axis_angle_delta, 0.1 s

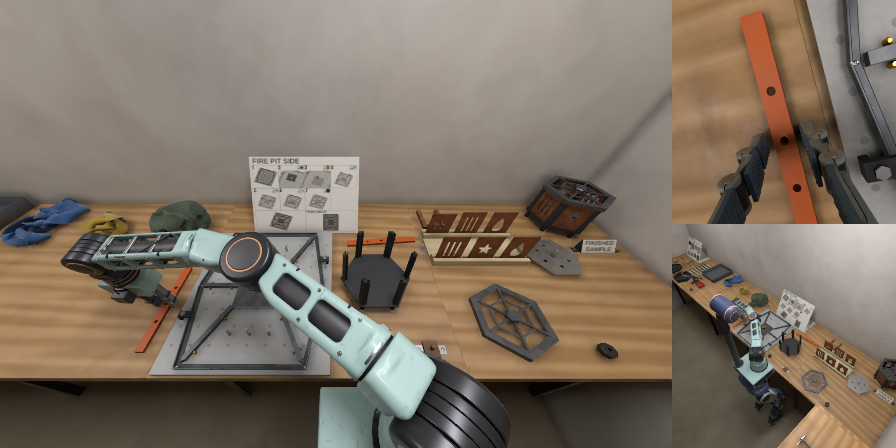R 336 656 876, 15 9 -99, -1 -100 -9, 38. Base. Camera 3 135 1512, 73 0 -69, 0 -100 0

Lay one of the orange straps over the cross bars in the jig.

position: 0.0 0.0 0.1; rotation: -0.72 -0.37 0.59 0.1; gripper: 0.0
